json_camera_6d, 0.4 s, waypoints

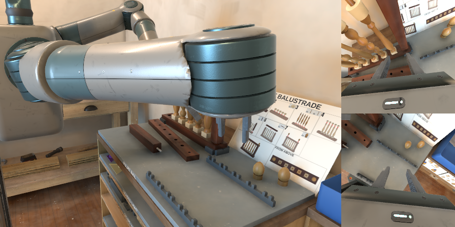R 180 60 754, 12 86 50, 82 20 -54, 60. L 94 -1 1047, 54 64 54, 31 45 -84, 58. Base. Camera 497, 3 -95 -30
{"right": {"position": [0.180, 0.060, 0.754], "rotation": [0.562, -0.471, 0.680, 0.818, 0.196, -0.540], "gripper": 0.060}, "left": {"position": [0.094, -0.001, 1.047], "rotation": [0.785, -0.618, -0.044, 0.307, 0.450, -0.839], "gripper": 0.058}, "base": [0.000, 0.000, 0.000]}

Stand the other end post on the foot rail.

{"right": {"position": [0.180, 0.060, 0.754], "rotation": [0.562, -0.470, 0.681, 0.818, 0.196, -0.540], "gripper": 0.060}, "left": {"position": [0.015, 0.009, 1.088], "rotation": [0.962, -0.059, -0.266, -0.181, 0.592, -0.786], "gripper": 0.058}, "base": [0.000, 0.000, 0.000]}
